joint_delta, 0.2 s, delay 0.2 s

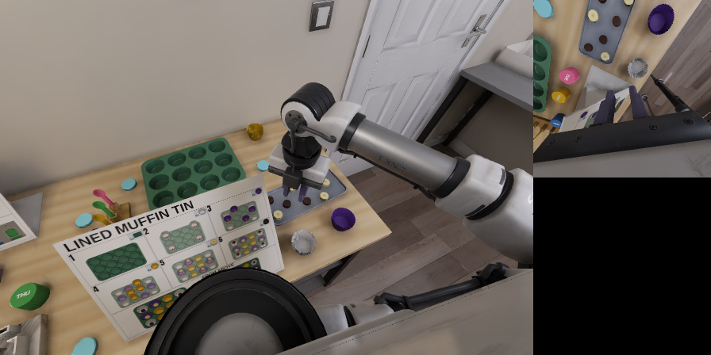R joints 102 99 -75 138 -73 94 -101, 505 -163 237, 0 0 -100, -66 -75 1, 25. Torso joints 686. Base. Head -16 52. Camera 242 -21 670, 59 -17 -79, -28 -96 0

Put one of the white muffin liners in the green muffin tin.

R574444348544350439577500 B500500500
